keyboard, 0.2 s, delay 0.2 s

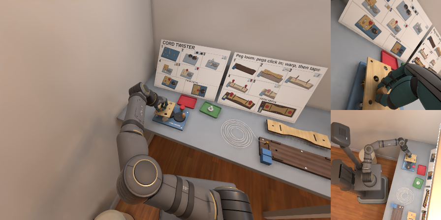R -24 539 462, 0 100 0, 80 0 60, 9, tips 12 28 105, 21 49 106, 6 50 105. Base. Head 7 50. Camera 617, 0 76 65, 100 0 0

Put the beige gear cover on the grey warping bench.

> a21 r5 w5 q6 x9
